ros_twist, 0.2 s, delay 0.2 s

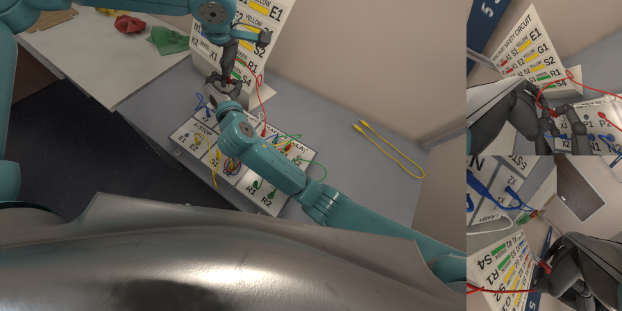R 522 78 1052, 97 -25 0, 25 97 1, 10, tips 18 29 107, 17 64 108, 7 43 72. L 515 80 1067, -4 9 -100, -100 1 4, 0, tips 18 -36 106, 21 -53 109, 6 -45 63. Base. Camera 125 9 1355, 44 6 -90, 14 -99 0

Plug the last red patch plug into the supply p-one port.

right_twist: {linear: {x: -0.115, y: -0.053, z: 0.015}, angular: {x: 0.06, y: 0.21, z: -0.30}}
right_gripper: {position: 0.010}
right_thumb: {thumb_x: 0.000, thumb_y: 0.000, thumb_z: 0.000}
right_index: {index_x: 0.000, index_y: 0.000, index_z: 0.000}
right_middle: {middle_x: 0.000, middle_y: 0.000, middle_z: 0.000}
left_twist: {linear: {x: 0.000, y: 0.000, z: 0.000}, angular: {x: 0.00, y: 0.00, z: 0.00}}
left_gripper: {position: 0.000}
left_thumb: {thumb_x: 0.000, thumb_y: 0.000, thumb_z: 0.000}
left_index: {index_x: 0.000, index_y: 0.000, index_z: 0.000}
left_middle: {middle_x: 0.000, middle_y: 0.000, middle_z: 0.000}
cmd_vel: {linear: {x: 0.000, y: 0.000}, angular: {z: 0.00}}
